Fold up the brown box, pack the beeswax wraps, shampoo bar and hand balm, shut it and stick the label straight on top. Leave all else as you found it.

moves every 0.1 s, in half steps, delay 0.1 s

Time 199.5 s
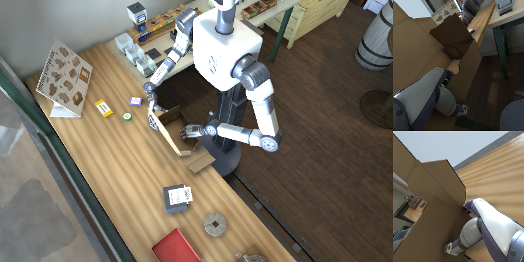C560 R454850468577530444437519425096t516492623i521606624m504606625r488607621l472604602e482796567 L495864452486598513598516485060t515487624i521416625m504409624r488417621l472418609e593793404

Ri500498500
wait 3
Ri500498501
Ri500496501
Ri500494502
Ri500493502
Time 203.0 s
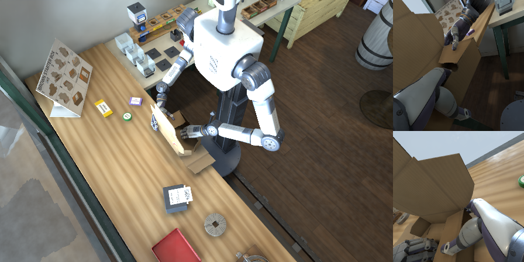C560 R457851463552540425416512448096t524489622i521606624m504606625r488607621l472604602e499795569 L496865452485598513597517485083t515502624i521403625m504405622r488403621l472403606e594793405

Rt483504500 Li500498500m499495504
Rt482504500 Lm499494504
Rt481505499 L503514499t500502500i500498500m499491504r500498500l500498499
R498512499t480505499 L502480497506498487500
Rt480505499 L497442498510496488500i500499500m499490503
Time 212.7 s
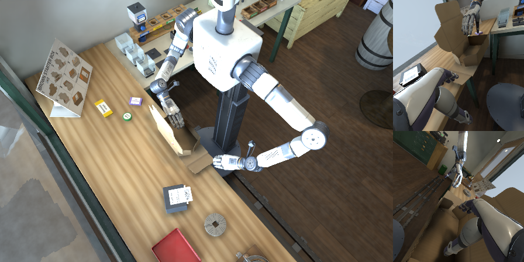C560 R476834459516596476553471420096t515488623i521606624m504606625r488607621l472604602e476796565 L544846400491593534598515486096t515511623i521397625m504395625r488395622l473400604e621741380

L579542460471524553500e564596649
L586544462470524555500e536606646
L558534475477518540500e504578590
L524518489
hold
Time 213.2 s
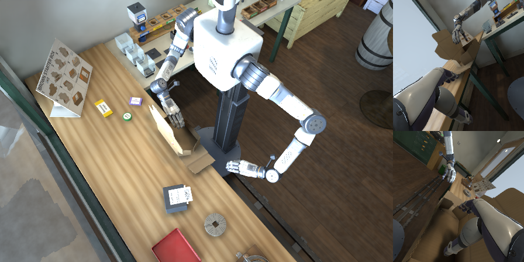C560 R476834459516596476553471420096t515488623i521606624m504606625r488607621l472604602e476796565 L560855392459589519582545464096t515511623i521397625m504395625r488395622l473399604e632761410

L495500497500502500500
L498500499
hold
hold
hold
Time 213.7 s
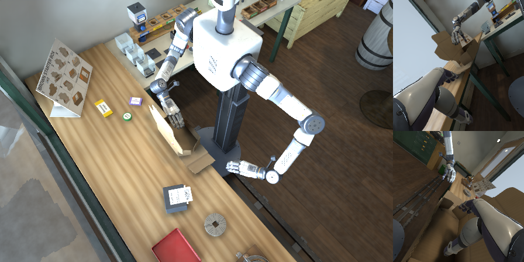C560 R476834459516596476553471420096t515488623i521606624m504606625r488607621l472604602e476796565 L560855392458589519581546463096t515511623i521397625m504395625r488395622l473399604e631762410

R500498500
R502498501 L498500499
hold
hold
hold
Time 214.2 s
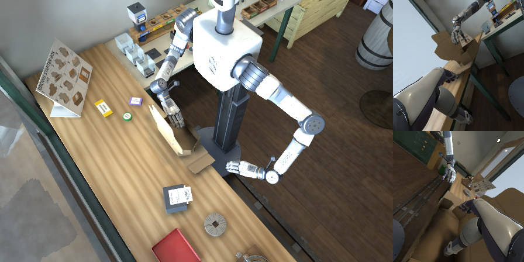C560 R476834459516596476553471420096t515488623i521606624m504606625r488607621l472604602e477795565 L560855391458589519581546463096t515511623i521397625m504395625r488395622l473399604e631763410

hold
hold
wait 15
Lt509495502i500495498m500498500
Lt539472500i502485493m500488498r499495499l499498499
Lt558442486i504471483m500473493r498483493l497496498
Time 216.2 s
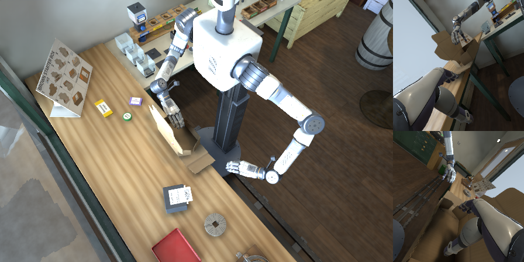C560 R476834459516596476553471420096t515488623i521606624m504606625r488607621l472604602e477795565 L560855391458589519581546463096t520509624i521395625m504394625r488395622l472398604e631763410

Lt550417465i505463474m500462484r497476489l493489492
Lt510412452i504474480m501468483r496473484l490483486
Lt483436462i502486487m501479484r497477483l490482482
Lt482469481m501489490
Lt490490493i501496496r499492492l497495494
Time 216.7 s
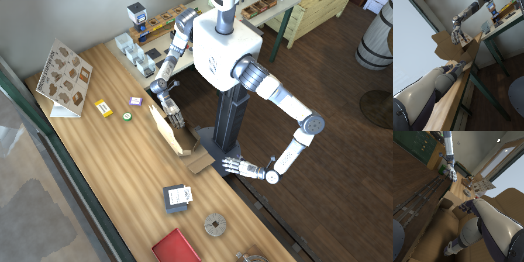C560 R476834459516596476553471420096t515488623i521606624m504606625r488607621l472604602e477795565 L560855391458589519581546463031t565402577i526361603m504351606r483360603l462380589e631763410

Lt494496499i500499498l499498497
Ll500500499
R509500489 L500502500i500499499
R530502460500498500500e517522461 L499512502l500500499
R552504429e527536432 L500522504i501495493l500500499
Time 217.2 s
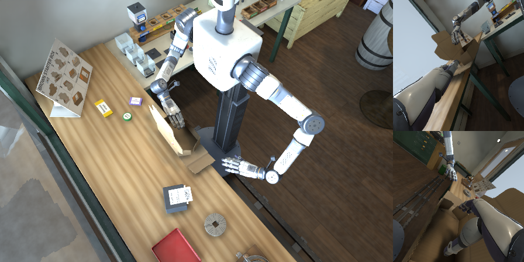C560 R477834458516596476553471420096t515488623i521606624m504606625r488607621l472604602e477796565 L560855391459589519581546463027t556396575i526361603m505346602r482355598l461380589e631763410

R566504407500498500500e531540413 L500528504500498500500l499497496
R569506402500498500500e532534409 L500530504
R570508400500496500500 L498534506l499496495
R562524414e506516423 L497536508
R542562441e495508452 L497536508
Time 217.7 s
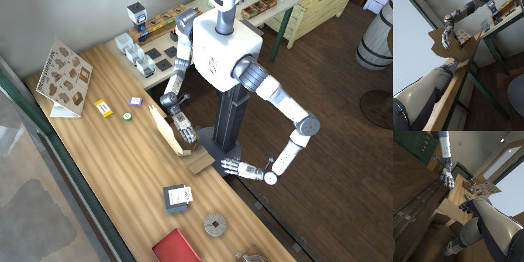C560 R494836435517596477555471421096t515488623i521606624m504606625r488607621l472604602e484804545 L559863393458589519581546464028t556396575i526359601m505346602r482355598l460380589e629768412

R520592472 L497536508500498500500
R507596493e487500494 L500536507
R503578499e473496497 L499536509
R498558503 L500536507
R497544501 L498536506500498500500
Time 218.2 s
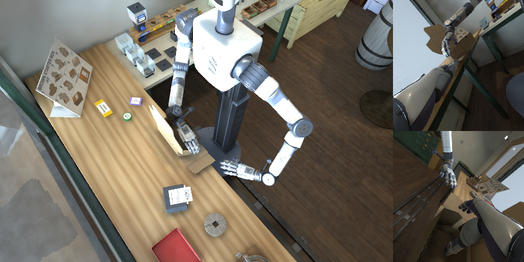C560 R498855429517596477555471422096t515488623i521606624m504606625r488607621l472604602e481805538 L559872395458589518582546465028t556396575i526359601m505346602r482355598l460380589e624775414

R497536501 L500534504
R499528502498500499500t500502501i500498501m500497500r500497500l500498501 L498528506
R497524508498500499500t499504501 L500524504
R495524511495498497500t499507502i500495501m500495500r500495500l500497502 L496518502
R494522513492498495500t499504501i500496501m500499500 L497510501
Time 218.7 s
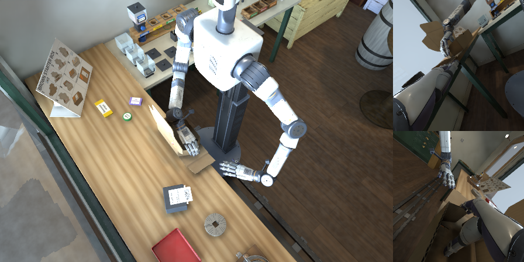C560 R498859429516596477555472421096t516488623i521604625m504604625r488604621l473601604e480805536 L559879396458589518582546465028t556396575i526359601m505346602r482355598l460380589e618781415

R493522515t499511503i500492501m500497500r500495500l500499501
R493522515491498492500t499520504i500488502m500495500
R494522513491498492500t499520504r500495500l500496502
R495524511489498491500t499517503m500496500l500499501
R498526511488498493500i500497500r500495500l499499501
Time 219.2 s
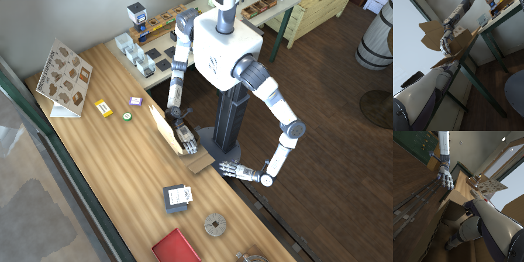C560 R496859431518595474554469422083t517497625i521590627m505598625r488597621l473597606e478804539 L559880396458589518582546465028t556396575i526359601m505346602r482355598l460380589e617782416

R499528509486498491500t498515502i500497500m500498501l500499501
R501528510488498490500t498515501m500498500
R502530508488498490500t498516501i500497500m500498500
R502530508488498490500t498516501i500497500m500498500l500498501
R503532507488498490500t498517500i500496500m500497500r500498500l499498501
